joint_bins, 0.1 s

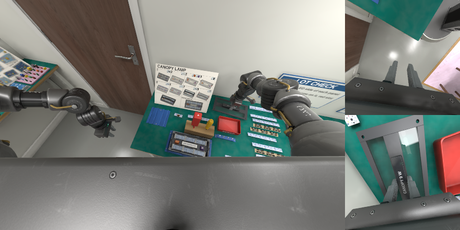R joints 66 26 -109 26 -57 15 29, 594 -454 37, 0 0 -100, -93 36 0, 26. L joints 80 55 -118 124 -61 -24 -116, 352 349 141, 0 0 -100, -100 -1 0, 27. Torso joints 863. Base. Camera 117 0 781, 48 0 -88, 0 -100 0

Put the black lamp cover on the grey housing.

138 138 127 153 123 122 139 38 127 128 128 127 129 128 127 63 129 128 128 128
